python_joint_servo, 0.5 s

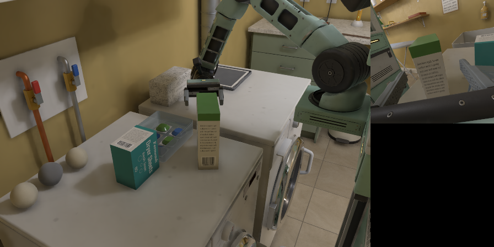R joints 22 57 16 107 46 91 -158, 582 -4 144, -49 87 -2, 87 49 0, 98. Torso joints 708. Camera 177 785 591, 44 -74 -51, -86 -50 -3
arm.servo_j([0.386, 0.999, 0.281, 1.861, 0.796, 1.584, -2.759])
arm.gripper.move(0.098)
torso.move(0.708)

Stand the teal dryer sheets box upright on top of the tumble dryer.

arm.servo_j([0.334, 0.642, 0.288, 1.930, 0.945, 1.489, -2.503])
arm.gripper.move(0.088)
